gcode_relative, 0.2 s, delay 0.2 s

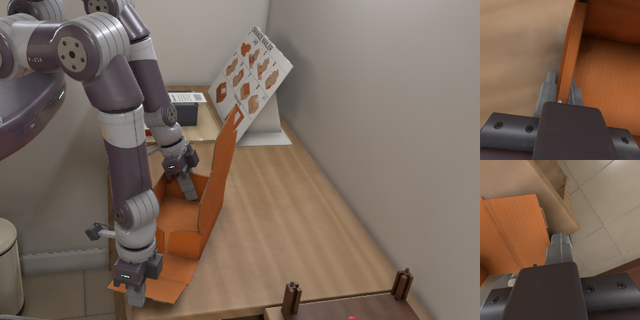R 414 -313 30, 1 7 -100, -16 -99 -7, 0. L 469 82 24, 40 -1 -91, -14 -99 -5, 15. Base. Camera 574 -1072 788, 0 87 -49, 99 5 11

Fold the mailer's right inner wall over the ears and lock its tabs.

T1 G91 G1 X3.9 Y27.8 Z32.0 A6.8 B-1.2 C-0.2 S0.0
T2 G91 G1 X-0.4 Y0.0 Z0.2 A0.0 B0.0 C0.0 S6.6
